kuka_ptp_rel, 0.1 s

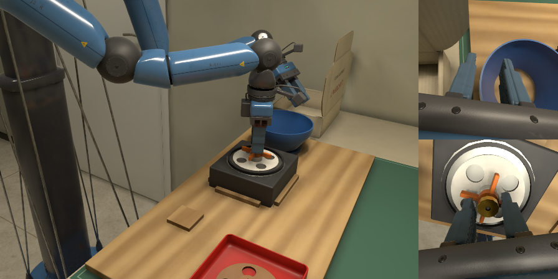R joints -42 43 55 0 -98 -168, 520 186 126, 0 0 -100, 51 -86 0, 37. L joints 48 8 102 39 -81 127, 509 486 149, 73 -11 -67, -15 -99 0, 35. Torso joints 767. Base. Camera 882 -565 557, -50 74 -46, 82 57 2

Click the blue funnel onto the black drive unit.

R: GRIP(0.0)
